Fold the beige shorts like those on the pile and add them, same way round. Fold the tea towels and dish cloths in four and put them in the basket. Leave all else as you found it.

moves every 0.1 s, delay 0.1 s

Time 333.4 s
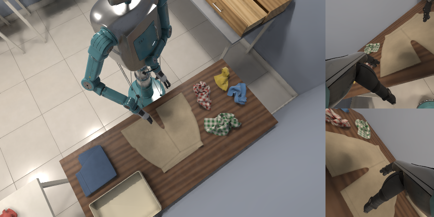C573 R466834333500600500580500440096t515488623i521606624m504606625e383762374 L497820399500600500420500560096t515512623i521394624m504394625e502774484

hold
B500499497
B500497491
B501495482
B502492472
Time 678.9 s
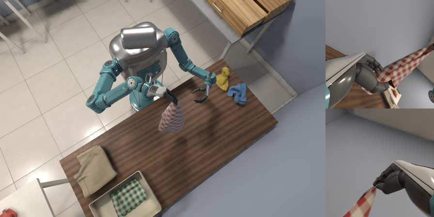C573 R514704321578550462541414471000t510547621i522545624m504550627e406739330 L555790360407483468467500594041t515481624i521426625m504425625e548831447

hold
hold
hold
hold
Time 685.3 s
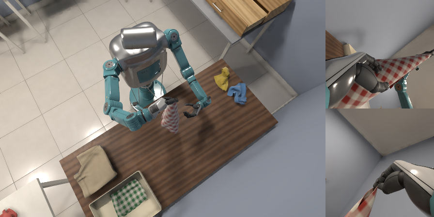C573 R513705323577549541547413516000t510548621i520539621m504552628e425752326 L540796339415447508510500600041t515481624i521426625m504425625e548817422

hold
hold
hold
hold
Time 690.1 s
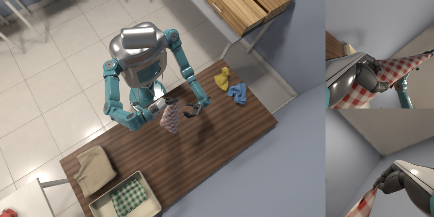C573 R513705323577549541547413516000t510548621i520539621m504552628e425752326 L540796339415447508510500600041t515481624i521426625m504425625e548817422

hold
hold
hold
hold
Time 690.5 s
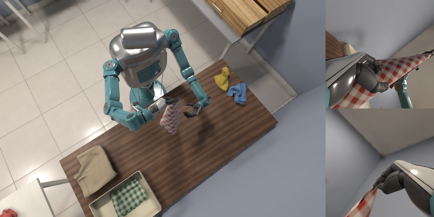C573 R513705323577549541547413516000t510548621i520539621m504552628e425752326 L540796339415447508510500600041t515481624i521426625m504425625e548817422

hold
hold
hold
hold
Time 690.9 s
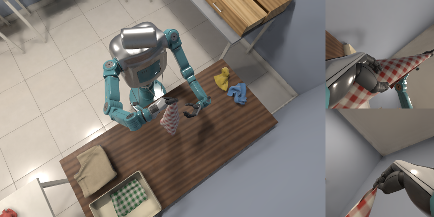C573 R513705323577549541547413516000t510548621i520539621m504552628e425752326 L540796339415447508510500600041t515481624i521426625m504425625e548817422

hold
hold
hold
hold
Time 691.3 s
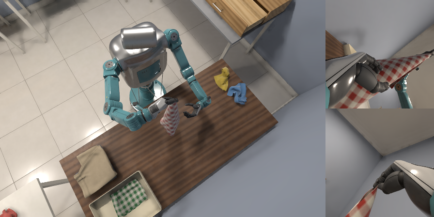C573 R513705323577549541547413516000t510548621i520539621m504552628e425752326 L540796339415447508510500600041t515481624i521426625m504425625e548817422

hold
hold
hold
L497499503500496499500
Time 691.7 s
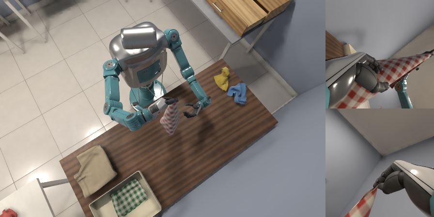C573 R513705323577549541547413516000t510548621i520539621m504552628e425752326 L540796339415447508510500600041t515481624i521426625m504425625e548817422

L493498506500492498500t500493500i500504500m500502500
L490498510501488498500t500499500i500502500e492527533
L488497512501485498500t500493499i500504499m500503499e495527540
L486496513501484497500t500501500i500499500m500501500e496524542
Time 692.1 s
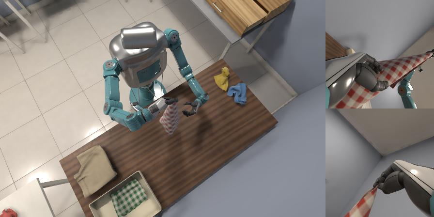C573 R513704323577549541547413516000t510548621i520539621m504552628e425752326 L537796342414450497497499600035t515478624i521428625m504427625e545824430

L486496513500484497500e496519540
L486496513500484497500t500503501e493516536
L485496513501484497500
L485496513501484497500e483513529
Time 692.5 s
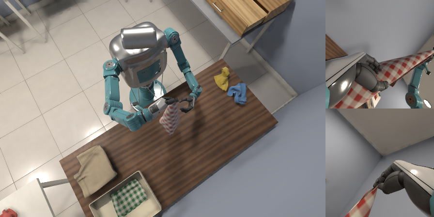C573 R513705323577549541547413516000t510548621i520539621m504552628e425752326 L531794346414454476473499596036t515478624i521427625m504428625e543833446

L486496512500484498500e483511526
L489496510500487498500e489507521
L492497507500491498500e494504515
L496499504500495499500e497502508
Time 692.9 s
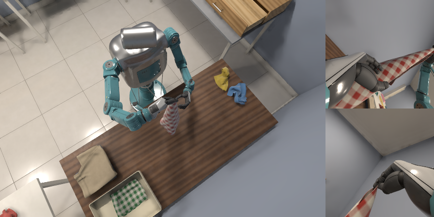C573 R513704323577549541547413516000t510548621i520539621m504552628e425752326 L526793350420458458454499589036t515479624i521427625m504428625e538837458

Le499501503
hold
hold
hold
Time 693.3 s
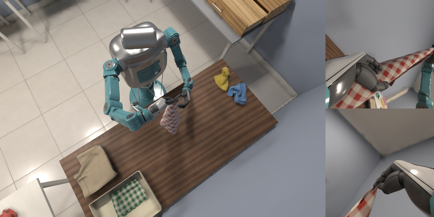C573 R513705323577549541547413516000t510548621i520539621m504552628e425752326 L525793351421458455451500587036t515479624i521427625m504428625e537838460

hold
hold
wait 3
R500500500500503500500
R500500501500506500500 L501499501500499500500
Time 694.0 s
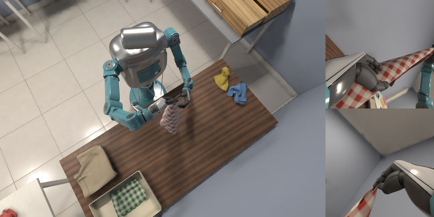C573 R513705323577549541547413516000t510548621i520539621m504552628e425752326 L525793351421458456451500587036t515479624i521427625m504428625e537838460

R499500502500509500500 L502499501
R499500502500510500500 L503500501500499500500
R499499501500511500500e478498499 L503500501499498500500
R499500501500512500500 L503499502
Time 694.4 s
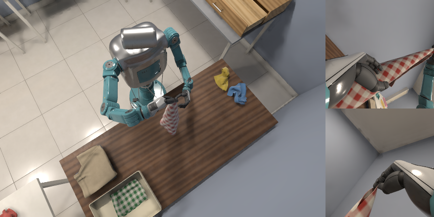C573 R513705323580549533548413512000t510548621i520539621m504552628e419753325 L526792351421458455450500587036t515479624i521427625m504428625e537838460

R499500502500512500500 L503499502500498500500
R499500502500512500500 L503499502
R500499502500512500500 L503500501500498500500
R500499502500512500500 L503499501
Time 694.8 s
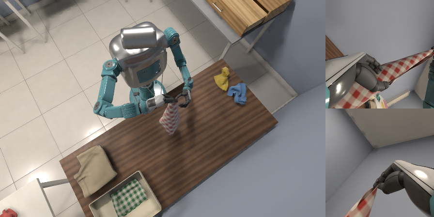C573 R513705323585550517550413502000t510548621i520539621m504552628e410751326 L527792352423458453448500585036t515479624i521427625m504428625e537838461

R499500501500512500500 L502499502500499500500
R500500501500512500500t509522489 L503499502500498500500
R500500502500511500500 L503500502
R500499502500511500500 L503500502500498501500
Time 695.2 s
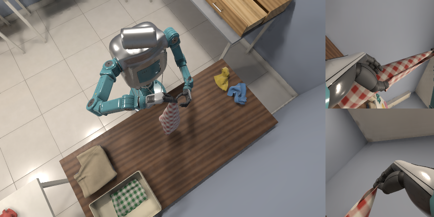C573 R513705323587550502550413494000t510548621i520539621m504552628e402746328 L529792352424458451446500584036t515479624i521427625m504428625e537838462

R499499501500509500500e489483508 L502500501
R500499501500507500500
R500500500 L501499500
hold
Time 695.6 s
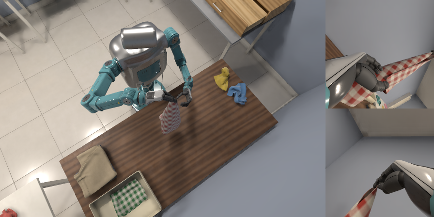C573 R513704323586549491548413487000t510549621i520539621m504552628e398739331 L530792353425457450444500583036t515479624i521427625m504428625e537838463

hold
hold
hold
hold
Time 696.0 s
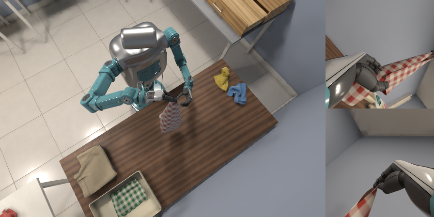C573 R513704323586550490548413487000t510549621i520539621m504552628e398739331 L530791353425457450444500583036t515479624i521427625m504428625e537838463

hold
hold
hold
hold
